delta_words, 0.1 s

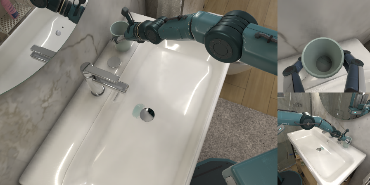R -112 622 587, -62 58 54, 66 0 75, 66, tips 0 -43 122, 10 37 123, -10 39 123. Camera 798, -6 89 46, 100 7 0

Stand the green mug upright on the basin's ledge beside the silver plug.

R left 1 down 6 tipaway 0 close 15t500528496i500476496m500474496
